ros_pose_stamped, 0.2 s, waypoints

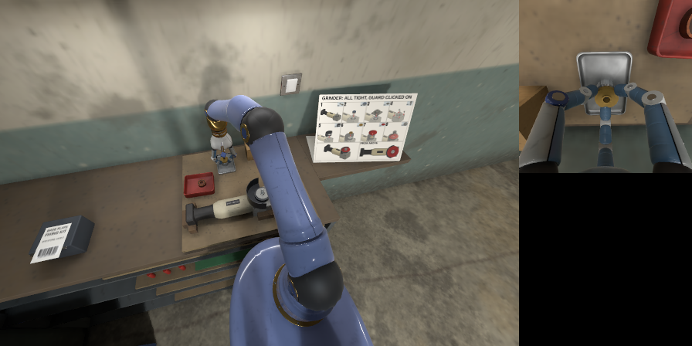R 630 139 49, 0 1 -100, 51 86 1, 30, tips 0 -21 147, 20 12 147, -21 12 146. Base. Head -14 52. Camera 13 132 697, 60 -15 -78, -25 -97 0
pose: {position: {x: 0.6299, y: 0.1390, z: 0.0491}, orientation: {x: -0.267, y: -0.964, z: -0.006, w: 0.002}}
gripper: {position: 0.0296}
thumb: {thumb_x: 0.0000, thumb_y: -0.0215, thumb_z: 0.1466}
index: {index_x: 0.0200, index_y: 0.0116, index_z: 0.1466}
middle: {middle_x: -0.0206, middle_y: 0.0119, middle_z: 0.1462}
base: {forward: 0.0000, left: 0.0000, turn_left: 0.000}
head: {pan: -0.250, tilt: 0.901}

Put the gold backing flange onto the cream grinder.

pose: {position: {x: 0.6277, y: 0.1376, z: 0.0678}, orientation: {x: -0.267, y: -0.964, z: -0.006, w: 0.002}}
gripper: {position: 0.0151}
thumb: {thumb_x: 0.0000, thumb_y: -0.0150, thumb_z: 0.1443}
index: {index_x: 0.0114, index_y: 0.0065, index_z: 0.1432}
middle: {middle_x: -0.0134, middle_y: 0.0078, middle_z: 0.1431}
base: {forward: 0.0001, left: -0.0001, turn_left: 0.000}
head: {pan: -0.252, tilt: 0.900}
